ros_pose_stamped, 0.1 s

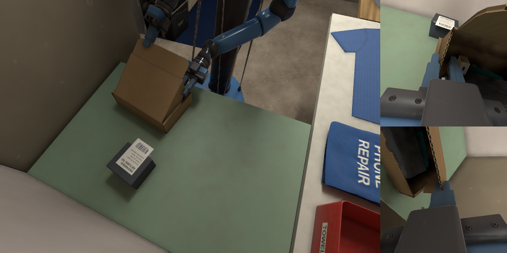R 417 -168 211, 82 -12 -55, 55 -8 83, 2. L 495 18 114, 98 -10 -18, -9 -99 10, 18. Base. Camera 897 267 702, -41 -23 -88, -44 90 -2
right_pose: {position: {x: 0.4165, y: -0.1684, z: 0.2112}, orientation: {x: 0.667, y: 0.577, z: 0.309, w: 0.358}}
right_gripper: {position: 0.0018}
left_pose: {position: {x: 0.4949, y: 0.0185, z: 0.1142}, orientation: {x: 0.767, y: -0.001, z: 0.638, w: 0.066}}
left_gripper: {position: 0.0183}
base: {forward: 0.0000, left: 0.0000, turn_left: 0.000}

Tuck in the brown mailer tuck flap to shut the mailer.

right_pose: {position: {x: 0.4161, y: -0.1683, z: 0.2108}, orientation: {x: 0.667, y: 0.576, z: 0.309, w: 0.358}}
right_gripper: {position: 0.0002}
left_pose: {position: {x: 0.4948, y: 0.0185, z: 0.1143}, orientation: {x: 0.767, y: -0.001, z: 0.639, w: 0.067}}
left_gripper: {position: 0.0182}
base: {forward: 0.0001, left: 0.0000, turn_left: 0.000}
